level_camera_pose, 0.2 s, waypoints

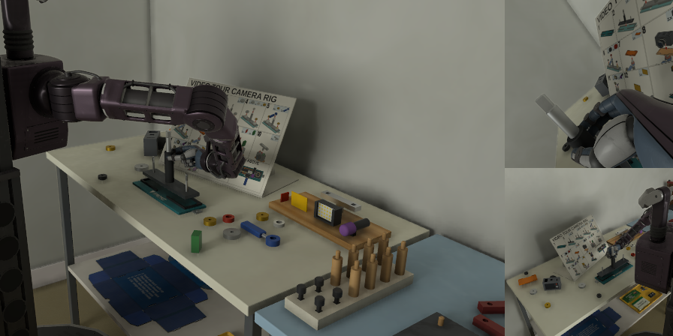R -212 516 1502, -98 17 4, 4 0 100, 20, tips 12 21 104, 19 54 106, 5 54 105, -8 35 47, -19 36 43. Base. Camera 636, 1 34 94, 100 -3 0
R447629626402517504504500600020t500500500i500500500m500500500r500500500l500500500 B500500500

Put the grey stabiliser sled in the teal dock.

R447631625402517504504501600005t505526491i499487496m500488495
